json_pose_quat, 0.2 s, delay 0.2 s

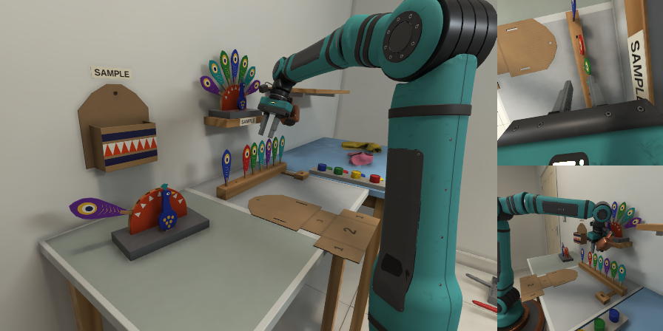R 581 -328 991, 11 32 -94, 99 0 12, 30. Camera 98 458 1150, 55 -78 -29, -81 -59 4
{"arm": {"position": [0.581, -0.328, 0.991], "rotation": [0.075, -0.688, -0.704, -0.157], "gripper": 0.030}}

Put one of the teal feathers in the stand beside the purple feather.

{"arm": {"position": [0.601, -0.351, 0.983], "rotation": [0.080, -0.686, -0.704, -0.162]}}
